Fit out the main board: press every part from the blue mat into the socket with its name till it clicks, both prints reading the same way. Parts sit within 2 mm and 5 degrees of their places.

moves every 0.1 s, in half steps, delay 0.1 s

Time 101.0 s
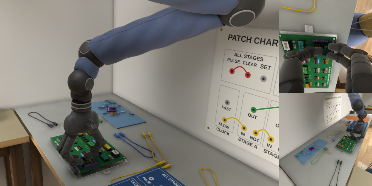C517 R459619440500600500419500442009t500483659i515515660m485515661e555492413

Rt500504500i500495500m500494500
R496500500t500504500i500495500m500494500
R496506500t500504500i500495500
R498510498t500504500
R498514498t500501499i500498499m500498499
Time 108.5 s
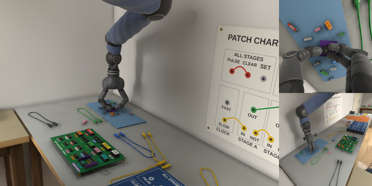C517 R470623571500600500401500488015t500479659i515517660m485515661e510492480

Ri500496498m500498498
Ri500496498m500497498
hold
hold
R498488498t500506498i500494498m500495498
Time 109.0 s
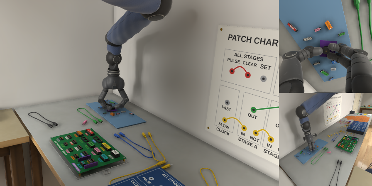C517 R470623571500600500401500488013t500481658i515517660m485516660e510492480

R498476496498498498500t500506497i500494497
R497470480t500507497i500493497m500494497
R493470458500496500500i500492496
R495474426500492500500e549480460
R491478400500488500500t500507497m500493497
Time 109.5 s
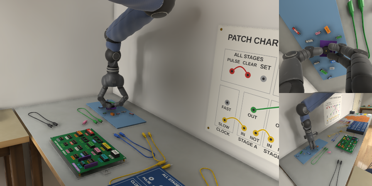C517 R470618567501600500401501486013t500481658i515517660m485516660e514489477

R490482382500486500500
R490482378498486502500t500508496i500491495m500492496
R490484376498486502500t500509496i500490495m500491495e558494432
R490486376498488500500t500510496e552490436
R490488376498488500500e550490434
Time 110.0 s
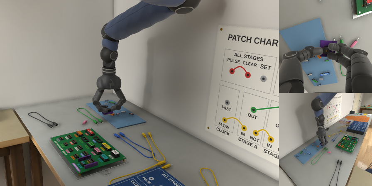C517 R468613537501600501403501474012t500481658i515517660m485515660e532485460

R490490376498486502500
R492492374498486502500
R492494376498486500500
R490496376498486500500e536498435
R490498376498486500500e534496435
